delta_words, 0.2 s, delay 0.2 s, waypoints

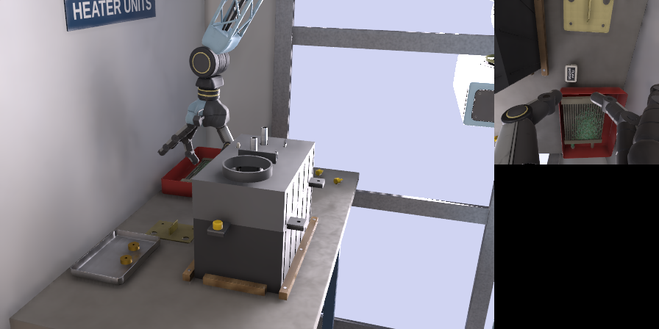R -105 502 1379, -3 100 2, -95 -4 30, 52, tips 0 -39 176, 30 125 157, 0 36 178, -30 125 157. Base. Camera 651, 1 35 94, 100 -2 0

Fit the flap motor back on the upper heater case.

R right 7 down 65 near 13 tipaway 0 close 1t500500500i500499500m500500500r500500500 B501500500
